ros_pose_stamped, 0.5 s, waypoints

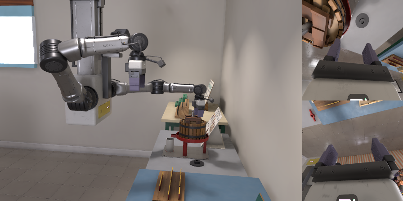R 381 -441 616, 0 0 -100, 0 -100 0, 94. L 649 356 334, -1 0 -100, 31 -95 0, 61. Base. Camera 604 -1495 749, -15 97 -18, 99 16 2
right_pose: {position: {x: 0.3808, y: -0.4405, z: 0.6157}, orientation: {x: 1.000, y: 0.000, z: 0.000, w: 0.000}}
right_gripper: {position: 0.0940}
left_pose: {position: {x: 0.6488, y: 0.3561, z: 0.3339}, orientation: {x: -0.988, y: -0.157, z: 0.002, w: 0.001}}
left_gripper: {position: 0.0615}
base: {forward: 0.0000, left: 0.0000, turn_left: 0.000}

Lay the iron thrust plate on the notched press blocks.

right_pose: {position: {x: 0.3808, y: -0.4407, z: 0.6156}, orientation: {x: 1.000, y: 0.000, z: 0.000, w: 0.000}}
left_pose: {position: {x: 0.6453, y: 0.2801, z: 0.1522}, orientation: {x: -0.944, y: -0.330, z: 0.002, w: 0.000}}
